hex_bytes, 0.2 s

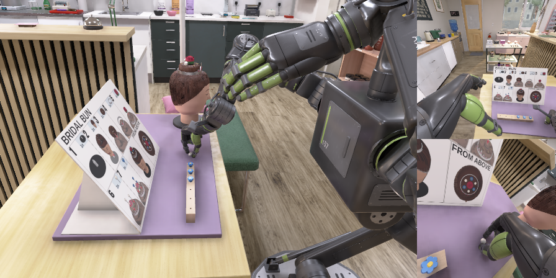R -45 514 859, -5 100 6, -72 -8 68, 7, tips 16 31 124, 16 61 125, 7 45 63, -10 42 56, -22 42 51. L 89 146 487, -33 80 51, 90 10 42, 96, tips 15 12 123, 21 -106 124, 4 -106 125, -13 -107 122, -28 -104 102. Base. Camera 1285, 2 47 88, 100 -3 0

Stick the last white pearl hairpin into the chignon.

8028037F97FF7E180CECB800800800800800800800800800800800800800800800800800800800800800000800800800800800800800800800800800800800800800800800800
